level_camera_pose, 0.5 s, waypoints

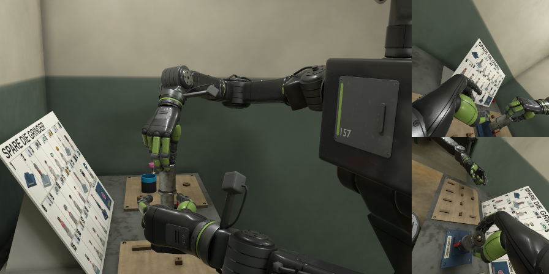R -88 257 904, 1 100 1, -30 2 -95, 32, tips 16 23 124, 24 69 125, 7 70 125, -10 41 57, -22 41 51. L -68 253 656, -15 0 99, 99 0 15, 25, tips 15 -19 124, 15 -74 125, 7 -43 74, -10 -40 66, -21 -39 59. Base. Camera 415, 0 20 98, 100 -2 0
R478564476501600501470502405032t500500500i500500500m500500500r500500500l500500500 L483563414485500599599500515025t500500500i500500500m500500500r500500500l500500500 B500500500

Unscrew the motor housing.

R478564476501600501567500426018t500517496i499491498m499492498r500501499 L483563414485500599599500515024t500501500i500499500
